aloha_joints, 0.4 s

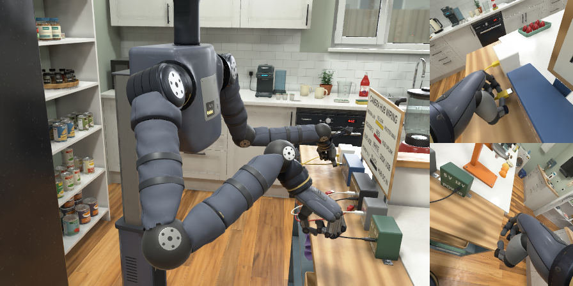R joints 21 38 -40 130 16 -92 51, 451 -164 138, 0 0 -100, 100 0 0, 4, tips 18 33 106, 18 61 108, 6 43 74, -10 40 66, -22 39 59. L joints 6 33 16 80 -6 -72 89, 473 637 32, 33 7 -94, 13 -99 -2, 4, tips 18 -33 107, 18 -59 108, 6 -45 63, -10 -43 56, -22 -42 51. Torso joints 874. Base. Camera 452 -962 607, -30 91 -30, 95 32 1
[0.106, 0.574, 0.281, 1.395, -0.106, -1.254, 1.550, 0.04, 0.018, -0.033, 0.107, 0.018, -0.059, 0.108, 0.006, -0.045, 0.063, -0.010, -0.043, 0.056, -0.022, -0.042, 0.051, 0.370, 0.659, -0.689, 2.263, 0.282, -1.609, 0.894, 0.04, 0.018, 0.033, 0.106, 0.018, 0.061, 0.108, 0.006, 0.043, 0.074, -0.010, 0.040, 0.066, -0.022, 0.039, 0.059, 0.874, 0.000, 0.000, 0.000]

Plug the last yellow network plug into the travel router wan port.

[0.133, 0.573, 0.269, 1.365, -0.113, -1.245, 1.549, 0.00, 0.019, -0.045, 0.100, 0.021, -0.046, 0.100, 0.006, -0.045, 0.062, -0.010, -0.043, 0.055, -0.021, -0.042, 0.051, 0.371, 0.658, -0.690, 2.261, 0.283, -1.608, 0.894, 0.04, 0.018, 0.033, 0.106, 0.018, 0.061, 0.108, 0.006, 0.043, 0.074, -0.010, 0.040, 0.066, -0.021, 0.039, 0.059, 0.874, 0.000, 0.000, 0.000]
